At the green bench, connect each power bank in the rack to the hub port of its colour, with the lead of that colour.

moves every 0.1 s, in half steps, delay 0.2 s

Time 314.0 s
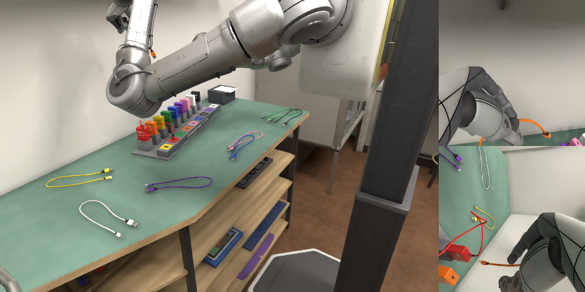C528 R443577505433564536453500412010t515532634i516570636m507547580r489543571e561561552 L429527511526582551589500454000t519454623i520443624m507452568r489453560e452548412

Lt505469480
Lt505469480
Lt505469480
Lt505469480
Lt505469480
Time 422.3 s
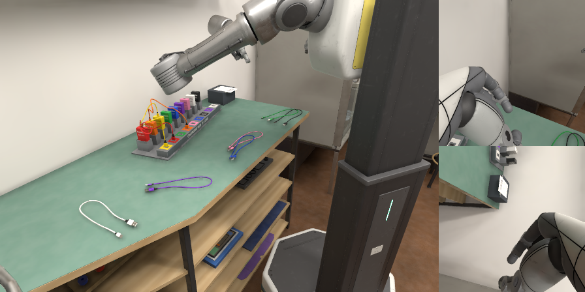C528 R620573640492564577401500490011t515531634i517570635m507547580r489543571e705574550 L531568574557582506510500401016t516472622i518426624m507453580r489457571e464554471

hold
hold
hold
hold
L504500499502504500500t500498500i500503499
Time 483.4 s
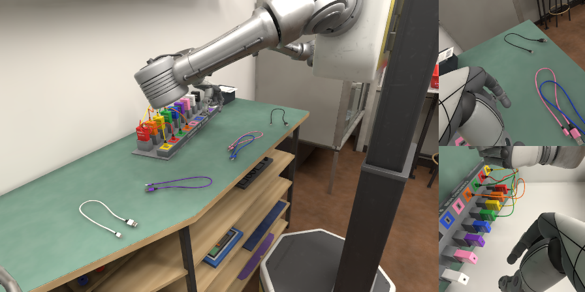C528 R490574580439564546440500420010t515531635i517569636m507547580r489543571e615567594 L496605514505598479439486422036t513485626i516414627m507453580r489457572e467545417

L580506493508600497500
L573504490509594492500
L565502489509588490500
L557498491508580489500
L549496490506568487500
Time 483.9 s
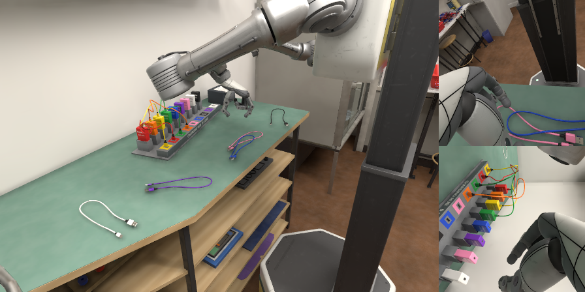C528 R490574580439564546440500420010t515531635i517569636m507547580r489543571e615567594 L515608512490599489401489494036t513485626i516414627m507453580r489457572e469548438

L541496489504556487500
L531498491504546489500
L523496492503534491500e505494530
L515496493501520494500
L508498497500508498500
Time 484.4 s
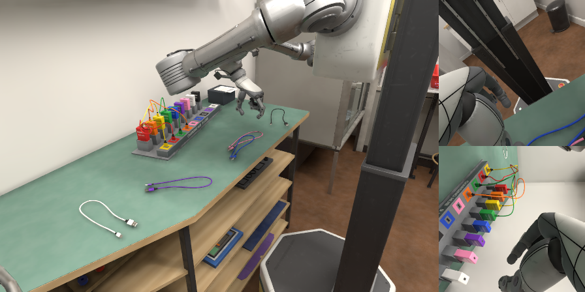C528 R490574580439564546440500420010t515531635i517569636m507547580r489543571e615567594 L528608510498600500417499556036t513485626i516414627m507453580r489457572e472548451

L502500498500502500500
hold
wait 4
L499498496
hold
L499498496
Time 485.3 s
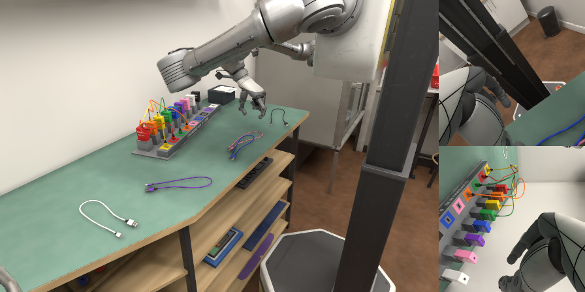C528 R490574580439564546440500420010t515532635i517569636m507547580r489543571e615567594 L530608510500600500421500561036t513485626i516414627m507453580r489457572e472548453

hold
hold
L502506498t501497497i500502498
L502514498t501494496i500505496
L502524498t502491497i501508497
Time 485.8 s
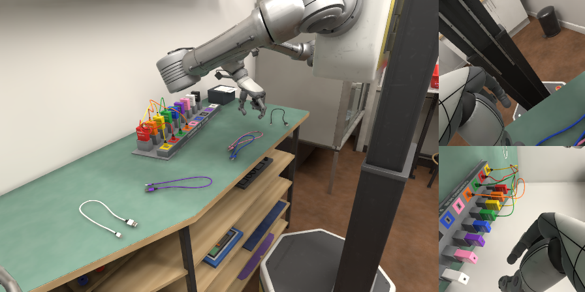C528 R490574580439564546440500420010t515531635i517569636m507547580r489543571e615567594 L529607510500600500421500561036t513485626i516414627m507453580r489457572e472548453

L502536498t502491498i501510498
L502546498i501510500
L502552498t501496500i501510500
L500548498t500497500i500505500
L499540496t501495500i501504500
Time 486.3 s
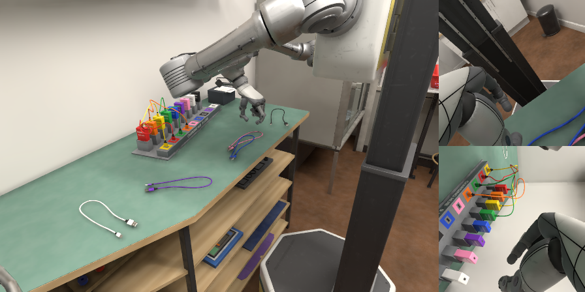C528 R490574580439564546440500420010t515531635i517569636m507547580r489543571e615567594 L529616510500600500421500561019t516474622i518426624m507453580r489457572e474552452

L502526498
L502516498t501496500i500502500
L502508498t500499500
Lt500496499i500506498m500500498r500500499
Lt500499500i500501500m499500500r500499500
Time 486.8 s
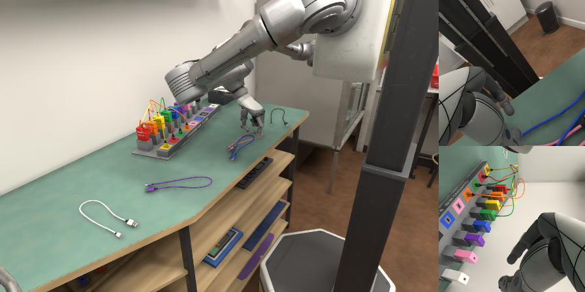C528 R490574580439564546440500420010t515531635i517569636m507547580r489543571e615567594 L529626510500600500421500561010t517468622i519432624m507453580r489457572e477557452

Lt500499500i500501500
Lt500499501i500497501m500500501
hold
R499498496 Lr500501500
hold
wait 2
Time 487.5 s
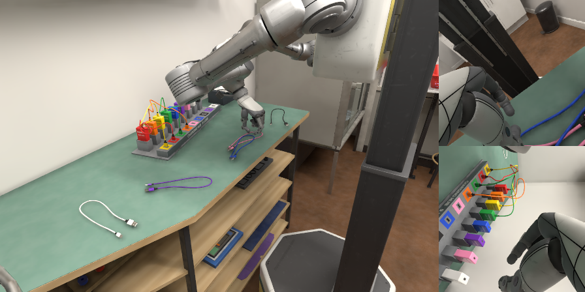C528 R490574580439564546440500420010t515531635i517569636m507547580r489543571e615567594 L529626510500600500421500561006t517465622i519433624m507453580r489456572e477557452

L502508498
L502520498
L500530498
L500536498
L502532498
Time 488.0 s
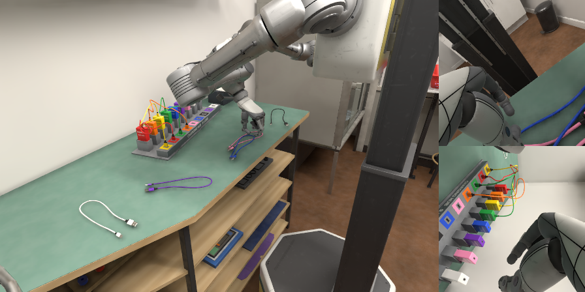C528 R490574580439564546440500420010t515531635i517569636m507547580r489543571e615567594 L530628510500600500421500561006t517465623i519433624m507453580r489457571e478558452

L502526498
L502518498
L500512498
hold
hold
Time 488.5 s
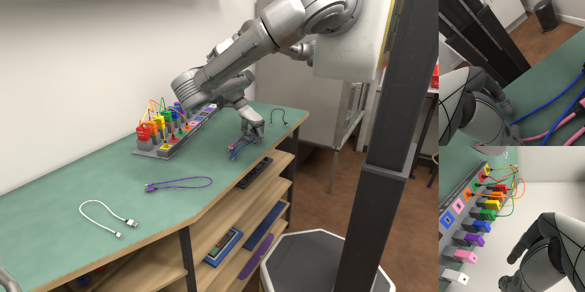C528 R490574580439564546440500420010t515531635i517569636m507547580r489543571e615567594 L529637510500600500421500561006t517465623i519433624m507453580r489457571e481562452

Li499500500
Lt500498500i499501500
Lt501495500i500504501
Lt501495500
Lt501494500i501505500
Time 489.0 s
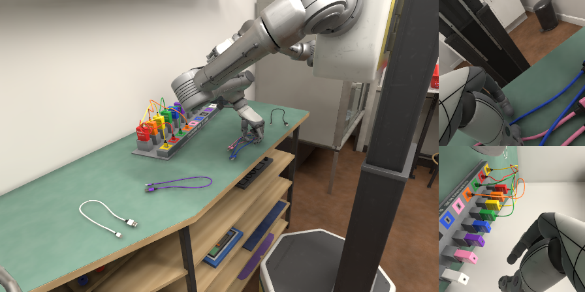C528 R490574580439564546440500420010t515532635i517569636m507547580r489543571e615567594 L529637510500600500421500561005t517465623i518433623m507453580r489457571e481562452

Lt501495500i501505500
Lt501495500i501505500
Lt501495500i500504500
Lt501494500i500505500
Lt501494500
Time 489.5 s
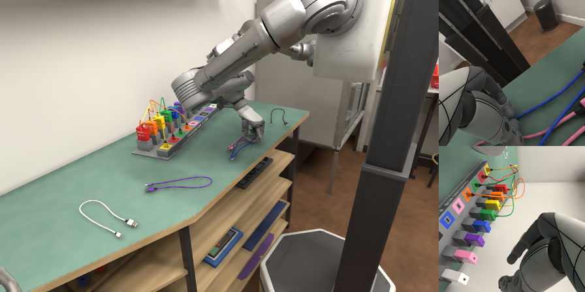C528 R490574580439564546440500420010t515531635i517569636m507547580r489543571e615567594 L530637510500600500421500561000t518457623i520440624m507453580r489457571e481562452

Lt500498499i500503500
Lt502486493i503512493m500500498r500499498
Lt503475486i505523485m500500496r500500497
Lt505467480i506529478r500500497
L500492498t504469481m500500497r500500497
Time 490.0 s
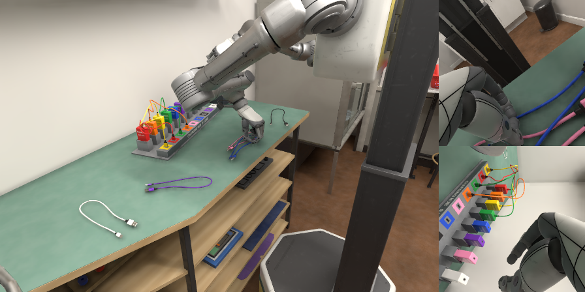C528 R490574580439564546440500420010t515531635i517569636m507547580r489543571e615567594 L529637510500600500421500561000t519454623i521441624m507453579r489456570e481562452

L502482498t504469481m500500497r500500497
L502466498t504469481m500500497r500500497
L500454498t504470481m500500497r500499497
L502450498t504470481m500500497r500499497
L501454496t504470482m500500497r500499497
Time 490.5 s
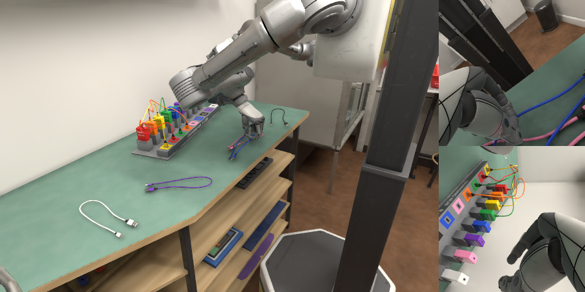C528 R490574580439564546440500420010t515531635i517569636m507547580r489543571e615567594 L529632510500600500421500561000t519453622i520443623m507453574r489457565e479560452

L500464498t504470482m500500497r500499497
L500476498t504470482m500499497
L502488498t504470482r500499498
Lt504470482r500499499
Lt504470482
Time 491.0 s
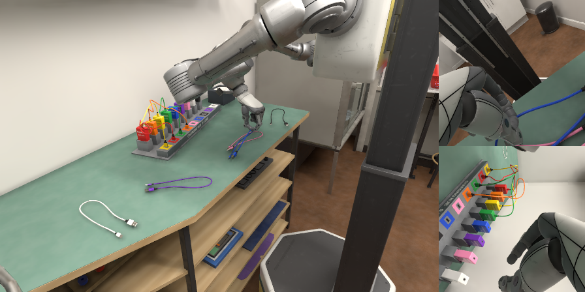C528 R490574580439564546440500420010t515531635i517569636m507547580r489543571e615567594 L529623510500600500421500561000t519453622i520443623m507452569r489455561e476556452

Lt504470482r500499500
Lt504470482
Lt504470482
L502496498t504470482
L502490498t504470482
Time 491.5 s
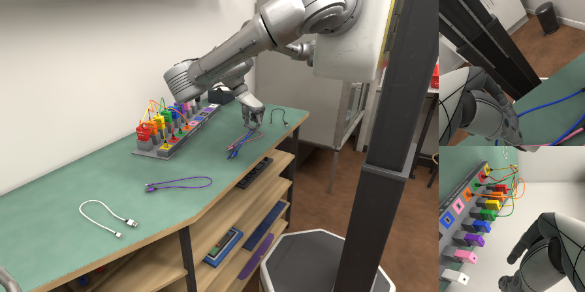C528 R490574580439564546440500420010t515531635i517569636m507547580r489543571e615567594 L529622510500600500421500561000t519453622i520443623m507452568r489453560e476556452

L502482498500498500500t504470482
L502472498498494498500t504470482
L502464498498492498500t504470482
L502454498498492498500t504470482
L504442497497490496500t504470482
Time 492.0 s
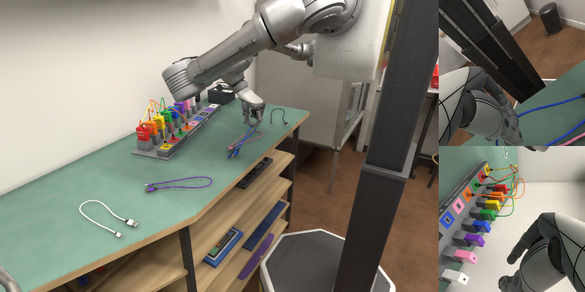C528 R490574580439564546440500420010t515531635i517569636m507547580r489543571e615567594 L530618510501600499419501558000t519453622i520443623m507452568r489453560e475554451

L506432497497488496500t504470482
L506422499497488496500t504470482
L506410499497486496500t504470482
L506404497497482494500t504470482e477448498
L506398497495482495500t504470482e477446498
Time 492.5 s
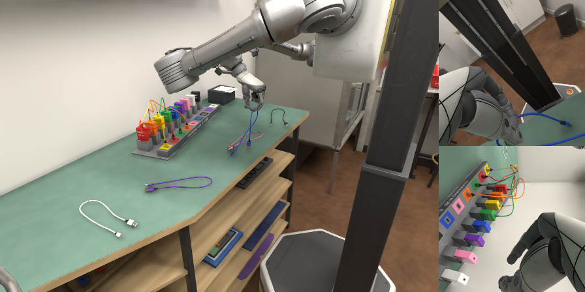C528 R490574580439564546440500420010t515531635i517569636m507547580r489543571e615567594 L531599510503600498413504550000t519453622i520443623m507452568r489453560e471547450

L508394499495482495500t504470482e482450499
L508394499495482495500t504470482e482448499
L508394497495482495500t504470482
L506392499495480495500t504470482
L506394499495480493500t504470482
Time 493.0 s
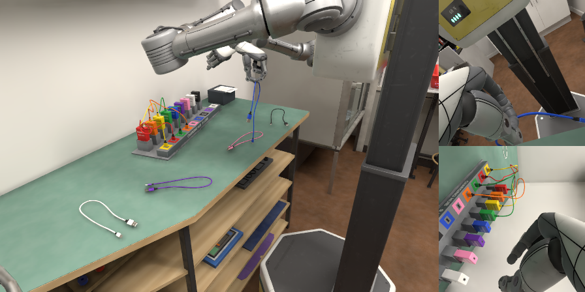C528 R490574580439564546440500420010t515531635i517569636m507547580r489543571e615567594 L533574509507600495407508535000t519453622i520443623m507452568r489453560e465533449

L504400499495480493500t504470482
L500406500495480495500t504470482
L496416503495478493500t504470482e492454489
L491426506495476493500t504470482e491458481
L485438509495474493500t504470482e492464479
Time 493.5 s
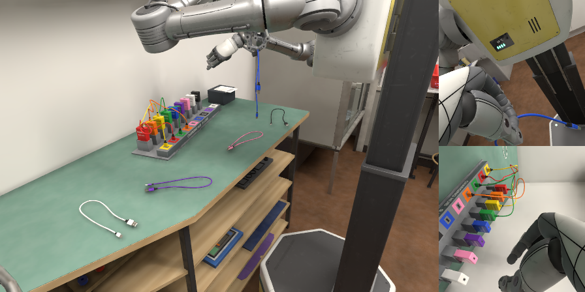C528 R490574580439564546440500420010t515531635i517569636m507547580r489543571e615567594 L534544510513599493402514515000t519453622i520443623m507452568r489453560e461518448

L479450509495474493500t504470482
L474458512495472493500t504470482
L468470513495470493500t504470482
L464482516492468491500t504470482
L459490519492468491500t504470482
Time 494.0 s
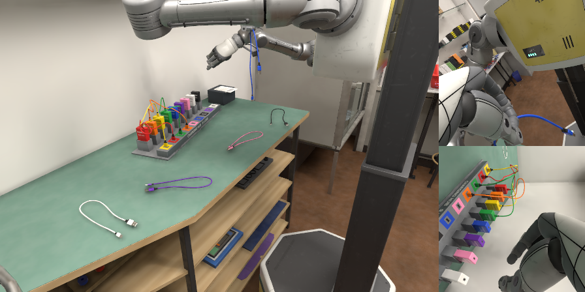C528 R490574580439564546440500420010t515531635i517569636m507547580r489543571e615567594 L529530513521598493402520492000t519453622i520443623m507452568r489453560e459508442

L455496522495466493500t504470482
R502498498 L455502520495466493500t504470482
L455504520492464491500t504470482e497502468
Re495506497 L453502520492464491500t504470482e497496472
L453500522495466493500t504470482
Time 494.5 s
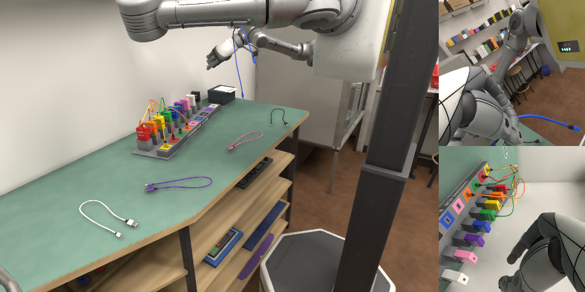C528 R490574579439564546440500420010t515531635i517569636m507547580r489543571e615567594 L516528519532595495414527457000t519453622i520443623m507452568r489453560e458508433

L455502522495466493500t504470482
L455504520493464493500t504470481
L455502520493464493500t504470481
L453502520495466493500t504470482
L455502520495466493500t504470482
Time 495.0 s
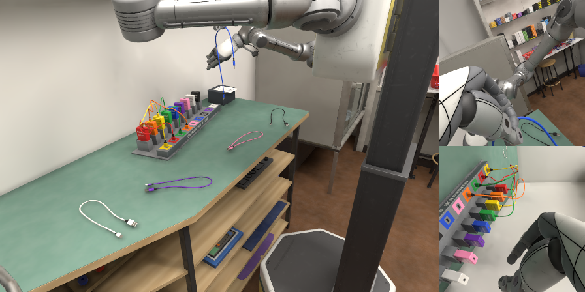C528 R490574579439564546440500420010t515531635i517569636m507547580r489543571e615568593 L503528526540592500435529429000t519453622i520443623m507452568r489453560e458507425

L455500520493464493500t504470482e499488484
L455500520493464493500t504470482e500484486
L457502521495464493500t504470482e498490488
L455502522495464493500t504470482e499492492
L455502520493464493500t504470482e499488496
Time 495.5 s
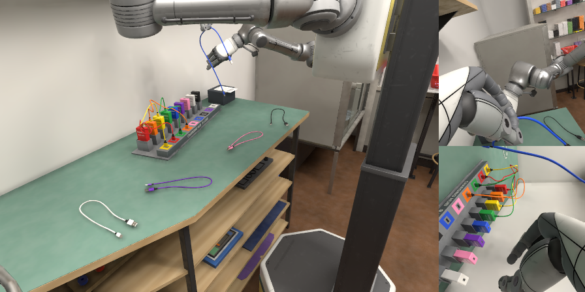C528 R490574579439564546440500420010t515531635i517569636m507547580r489543571e615568593 L490529532546588509465527410000t519453622i520443623m507452568r489453560e458505420

L455502520493466493500t504470482e501486496
L457500521495466493500t504470482e501488496
L457500521495464493500t504470482e500482502
L457502519493464493500t504470482
L459502519493464493500t504470482
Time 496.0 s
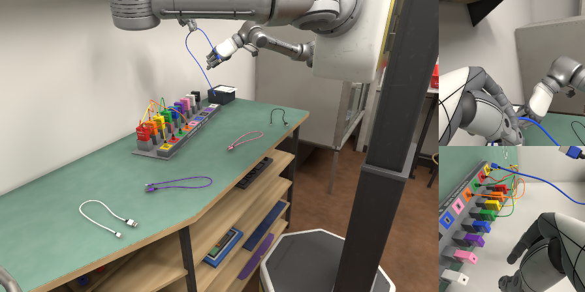C528 R490574579439564546440500420010t515531635i517569636m507547580r489543571e615568593 L478530538548586518495523403000t519453622i520443623m507452568r489453560e458501418

L457500521495464493500t504470482
L457502521495464493500t504470482
L457500521493464493500t504470482
R499500496 L457500521493466493500t504470482
R494500489 L459500521493466493500t504470482
